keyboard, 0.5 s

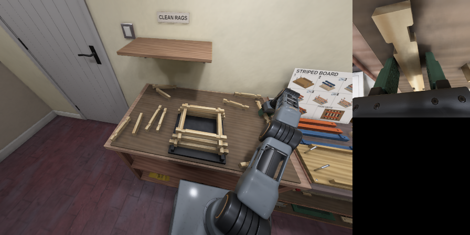R 594 568 549, 3 97 26, -99 0 11, 46. Base. Camera 1398, 0 74 67, 100 0 0

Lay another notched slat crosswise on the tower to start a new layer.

> x38
